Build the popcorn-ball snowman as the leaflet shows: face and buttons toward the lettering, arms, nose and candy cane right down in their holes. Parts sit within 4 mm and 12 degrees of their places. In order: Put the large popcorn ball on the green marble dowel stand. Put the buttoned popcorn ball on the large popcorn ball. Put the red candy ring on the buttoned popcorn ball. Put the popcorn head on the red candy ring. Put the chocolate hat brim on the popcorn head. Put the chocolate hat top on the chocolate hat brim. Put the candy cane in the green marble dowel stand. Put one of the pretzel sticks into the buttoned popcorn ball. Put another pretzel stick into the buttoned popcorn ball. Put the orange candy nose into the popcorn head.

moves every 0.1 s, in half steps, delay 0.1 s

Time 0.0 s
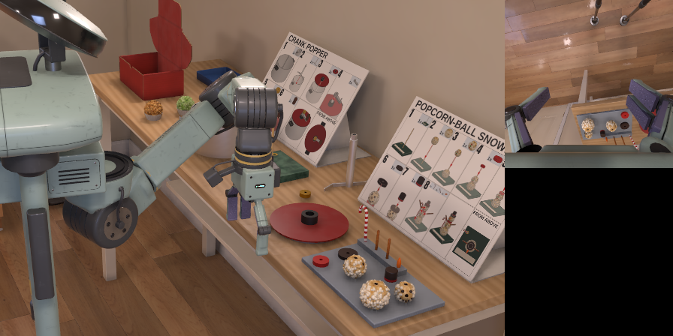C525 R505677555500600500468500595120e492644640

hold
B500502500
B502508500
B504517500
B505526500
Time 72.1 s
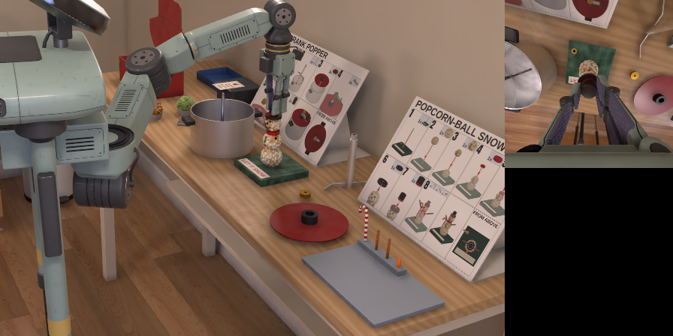C525 R522682735500600500564500423028e442652704

hold
R500498500
hold
hold
R500472500
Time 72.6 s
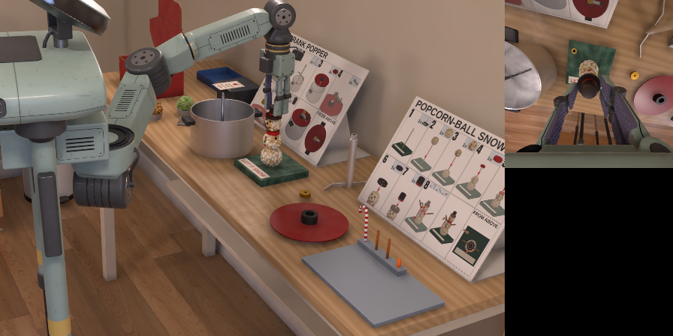C525 R522682735500600500564500423039e442652704

R502450497500502500500
R510456478500508500500
R521484456500516500500
R535502432500526500500
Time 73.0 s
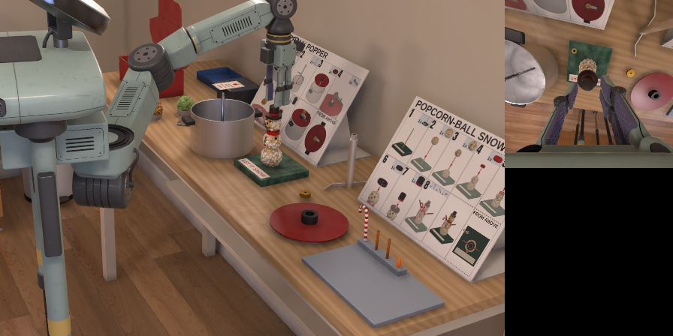C525 R522675733501600500562500422039e445649702

R546508411501536498488e516510501
R551512399501544498500
R553514396499550497500
R552514398499552497500
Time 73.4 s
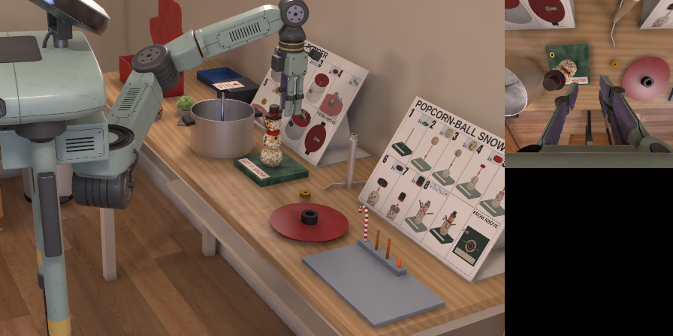C525 R531676716501600501541500409033e448650702

R552516398500556496500
R554518394499560494500
R552518398498558496500
R552518398498560496500
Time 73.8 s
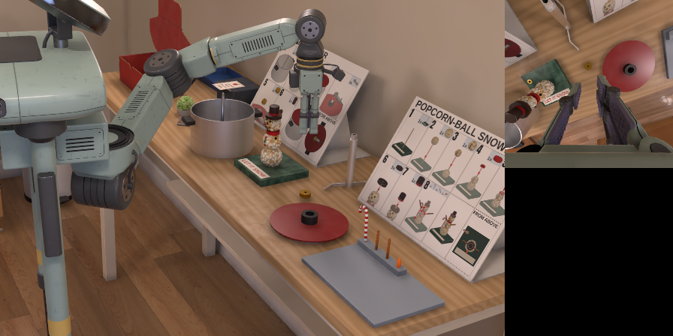C525 R542679694504600500501500400027e456652701

R550520397498562496500
R550524397498562496500
R551528399498560496500
R551536399498562496500
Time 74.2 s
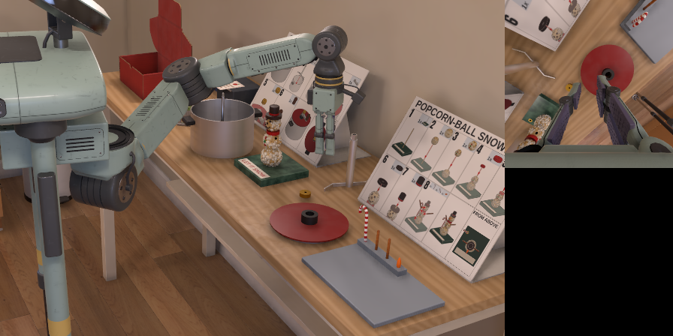C525 R553683673506600497458500409027e468655697

R549540403498560496500
R550540401497556498500
R549536406497548498500
R545528419497536498500
